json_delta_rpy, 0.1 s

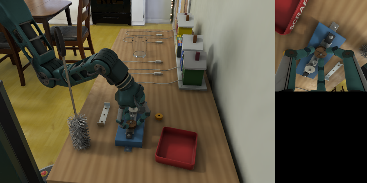R 457 -287 52, 0 0 -100, -95 32 0, 35, tips 0 -30 151, 21 12 150, -20 12 150. Base. Camera 359 -867 584, 17 81 -57, 98 -22 -1

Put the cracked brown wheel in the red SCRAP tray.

{"arm": {"position": {"x": 0.3, "y": -0.6, "z": -0.3}, "grip": 0.33, "index": {"index_x": 2.1, "index_y": 1.2, "index_z": -0.4}, "middle": {"middle_x": -1.0, "middle_y": 0.2, "middle_z": 0.1}}}
